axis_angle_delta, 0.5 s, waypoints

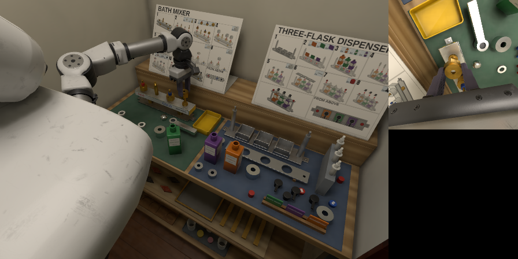R 799 49 142, 0 0 -100, -96 28 0, 34. Camera 97 -315 676, 66 30 -69, 40 -91 -1

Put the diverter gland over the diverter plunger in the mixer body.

position: -0.1 -0.1 -0.6; rotation: 0.50 0.75 -0.43 0.1; gripper: 2.3
